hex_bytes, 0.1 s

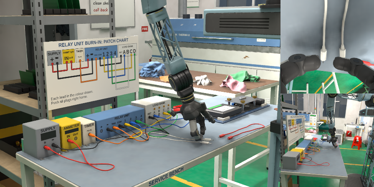R 268 535 1579, 36 93 5, 36 -19 91, 20, tips 0 -23 158, 30 124 157, 0 20 160, -30 121 160. Base. Camera 571, 0 21 98, 100 1 0

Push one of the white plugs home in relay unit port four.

81B7EE84A800800800E718008008008008127F9800800800800800800800800800
